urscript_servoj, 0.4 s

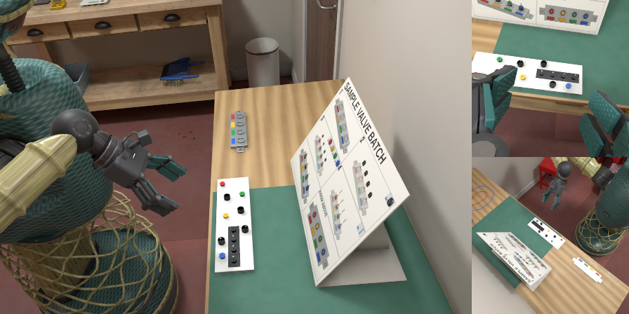R joints 139 75 72 141 88 76 67, 551 -270 186, 64 12 -76, 5 -99 -11, 85. Torso joints 420. Base. Camera 839 -838 766, -18 75 -64, 98 15 -10
servoj([2.4305, 1.3101, 1.2580, 2.4596, 1.5274, 1.3351, 1.1710])
rq_move(62)
set_torso([0.420])
set_base([0.000, 0.000, 0.0000])

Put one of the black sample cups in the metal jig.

servoj([2.3311, 1.0111, 1.2792, 2.4638, 1.4651, 1.4575, 1.6537])
